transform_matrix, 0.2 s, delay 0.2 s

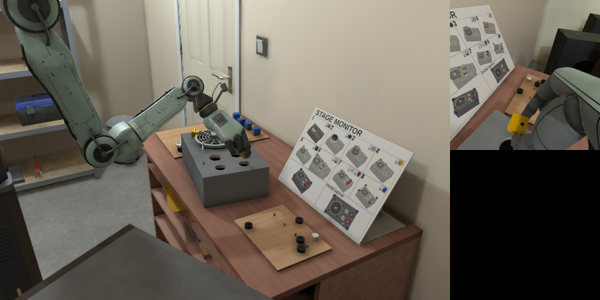R 605 -131 180, 42 -3 -90, -6 -100 0, 11, tips 20 36 148, 20 79 150, 8 54 76, -13 51 68. Base. Camera -69 -1046 747, 49 75 -45, 83 -56 -2
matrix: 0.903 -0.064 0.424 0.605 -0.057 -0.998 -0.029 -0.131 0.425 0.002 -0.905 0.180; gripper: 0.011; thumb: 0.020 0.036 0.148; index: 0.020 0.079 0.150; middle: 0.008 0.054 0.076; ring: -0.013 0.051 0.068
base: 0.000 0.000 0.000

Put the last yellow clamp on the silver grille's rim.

matrix: 0.886 0.220 0.408 0.581 0.199 -0.976 0.093 -0.043 0.418 -0.001 -0.908 0.198; gripper: 0.000; thumb: 0.021 0.050 0.145; index: 0.022 0.066 0.147
